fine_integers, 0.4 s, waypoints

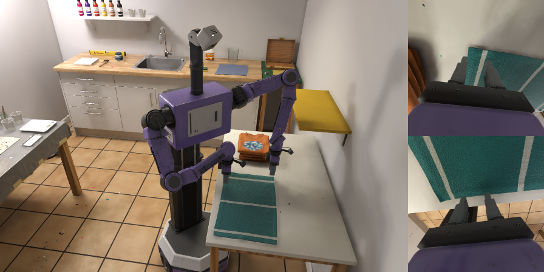R 203 92 68, -6 6 -100, 75 -66 -8, 39. L 291 356 66, 3 -2 -100, 75 -66 4, 39. Base. Camera 1148 -656 1094, -72 45 -53, 54 84 0
20347,9159,6770,-27928,-12622,504,3923,29111,35560,6636,28299,12849,211,3940,0,0,0

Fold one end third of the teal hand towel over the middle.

14679,13958,4109,-28034,-12697,194,3923,28718,36043,4148,28066,12844,381,3940,0,0,-3
